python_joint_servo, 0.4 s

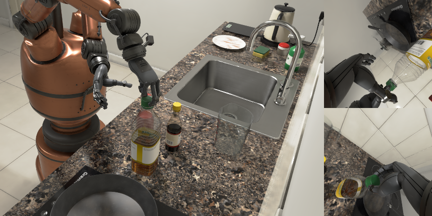R joints 9 41 -2 57 -33 44 23, 664 -365 278, 1 -1 -100, 92 -39 1, 28, tips 13 20 104, 20 60 105, 5 61 105, -9 36 47. L joints -57 72 -16 70 21 -26 -104, 561 -359 244, 98 -4 -17, 6 99 10, 81, tips 13 20 98, 18 -99 98, 3 -99 100, -11 -100 97. Torso joints 216. Camera 1019 -1023 780, -35 74 -58, 88 47 7
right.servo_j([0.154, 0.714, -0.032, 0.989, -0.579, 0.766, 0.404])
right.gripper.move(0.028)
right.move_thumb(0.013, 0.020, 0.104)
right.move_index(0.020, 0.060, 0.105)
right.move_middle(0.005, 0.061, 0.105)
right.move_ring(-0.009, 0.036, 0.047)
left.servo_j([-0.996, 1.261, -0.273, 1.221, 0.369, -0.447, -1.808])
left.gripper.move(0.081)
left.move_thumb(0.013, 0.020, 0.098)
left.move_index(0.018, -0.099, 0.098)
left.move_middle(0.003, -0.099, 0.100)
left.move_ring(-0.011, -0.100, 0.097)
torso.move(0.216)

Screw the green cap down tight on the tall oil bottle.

right.servo_j([0.153, 0.713, -0.034, 0.995, -0.580, 0.761, 0.407])
right.gripper.move(0.013)
right.move_thumb(0.016, 0.050, 0.093)
right.move_index(0.018, 0.044, 0.100)
right.move_middle(0.005, 0.046, 0.100)
left.servo_j([-0.997, 1.261, -0.273, 1.222, 0.369, -0.448, -1.808])
left.move_thumb(0.012, 0.020, 0.098)
left.move_middle(0.003, -0.100, 0.100)
